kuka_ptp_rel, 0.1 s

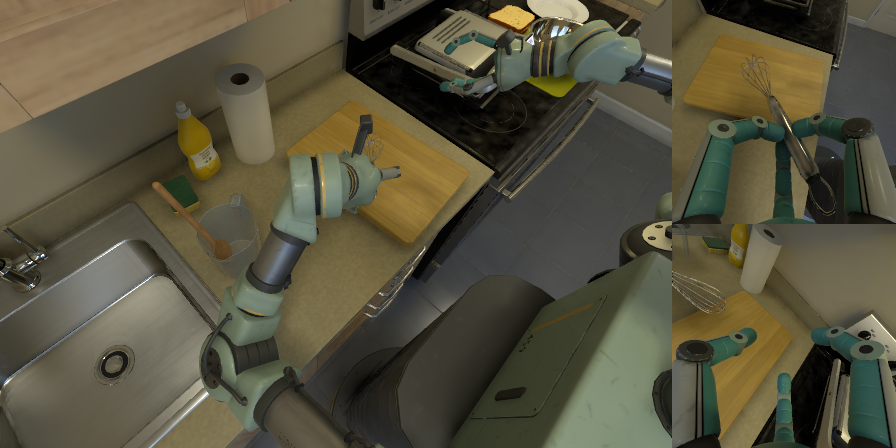R joints 53 96 -46 120 97 -38 106, 501 -419 292, 82 31 -48, 37 -93 5, 70, tips 0 -43 146, 37 22 146, -37 22 146. L joints 62 8 -44 112 -146 108 -82, 457 -122 237, 13 -72 -68, -69 -56 46, 11, tips 0 18 132, 8 -4 130, -12 -8 132. Torso joints 442. Camera 241 221 740, 32 -39 -86, -71 -70 5

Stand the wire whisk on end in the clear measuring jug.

R: GRIP(69.6)
L: PTP_REL {A1 0.48, A2 1.07, A3 2.15, A4 -0.11, A5 0.60, A6 1.89, A7 4.14}
L: GRIP(0.4)
